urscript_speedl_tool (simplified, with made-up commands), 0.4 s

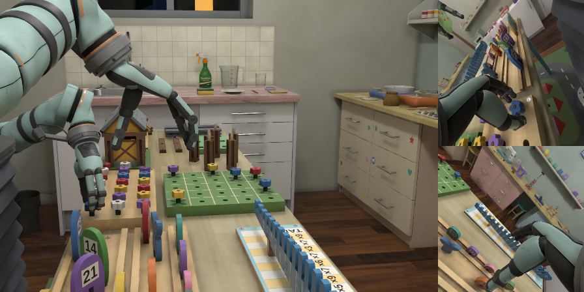R -90 136 624, 0 100 0, 99 0 15, 81, tips 13 -10 103, 18 89 104, 3 90 105. L -250 306 861, 0 100 -1, -58 0 82, 35, tips 13 -15 104, 20 -63 105, 5 -63 105. Base. Camera 334, 0 22 98, 100 0 0

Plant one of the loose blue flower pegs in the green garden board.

right: speedl(in_tool([0.000, 0.000, 0.000, 0.00, 0.00, 0.00]), a=5)
right: rq_move(0)
right: set_thumb([0.000, 0.000, 0.000])
right: set_index([0.000, 0.000, 0.000])
right: set_middle([0.000, 0.000, 0.000])
left: speedl(in_tool([-0.001, -0.001, 0.005, 0.00, 0.00, 0.00]), a=5)
left: rq_move(164)
left: set_thumb([0.000, -0.013, -0.002])
left: set_index([0.000, 0.014, 0.000])
left: set_middle([0.000, 0.013, 0.000])
set_base([0.000, 0.000, 0.000])
